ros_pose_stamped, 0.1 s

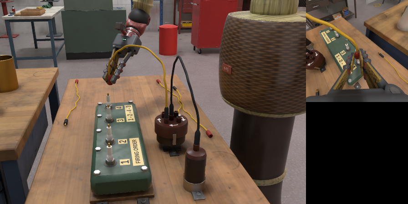R 619 -85 183, 54 53 -65, 69 -72 -1, 14. Base. Camera 803 908 512, -30 -87 -39, -95 32 0
pose: {position: {x: 0.6189, y: -0.0850, z: 0.1834}, orientation: {x: -0.845, y: -0.335, z: -0.386, w: 0.161}}
gripper: {position: 0.0143}
base: {forward: 0.0000, left: 0.0000, turn_left: 0.000}

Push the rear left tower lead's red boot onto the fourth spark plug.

pose: {position: {x: 0.6301, y: -0.0805, z: 0.1712}, orientation: {x: -0.845, y: -0.333, z: -0.388, w: 0.159}}
gripper: {position: 0.0000}
base: {forward: 0.0001, left: 0.0000, turn_left: 0.000}
